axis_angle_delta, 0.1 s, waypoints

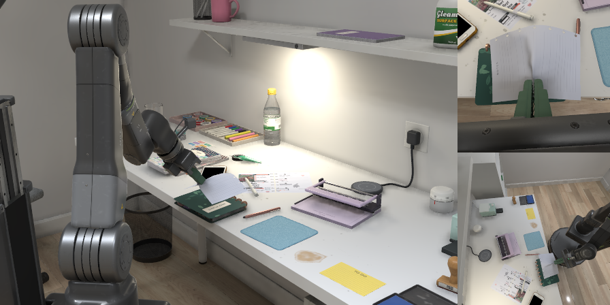R 157 481 860, 42 48 -77, 76 -65 0, 2. Camera 502 -951 1422, -17 93 -32, 99 17 -3

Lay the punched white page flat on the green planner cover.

position: -0.2 0.1 -0.2; rotation: -0.08 -0.54 0.84 0.3; gripper: 0.3
